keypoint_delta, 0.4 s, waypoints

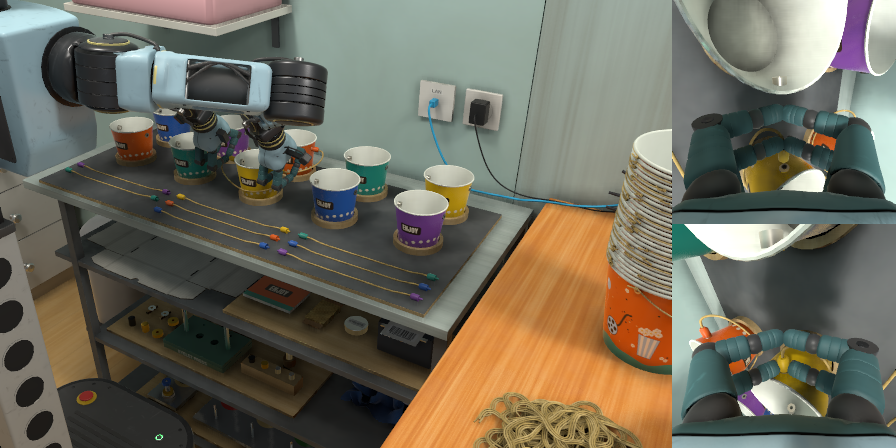R -105 635 1327, 17 86 48, -51 49 -71, 0, tips 19 -7 109, 19 6 108, -19 11 108, -19 -12 109. L -260 629 1417, 16 84 52, 49 -52 70, 0, tips 19 5 110, 19 -6 110, -19 -7 109, -19 7 109. Base. Camera 707, 0 50 87, 100 -1 0

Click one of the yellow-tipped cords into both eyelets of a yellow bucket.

R500501501500500499500500499t500500499i500500499m500498499r500503499 L501500502501500500501500500t500496497i500506495m500504497r500495497 B500500500
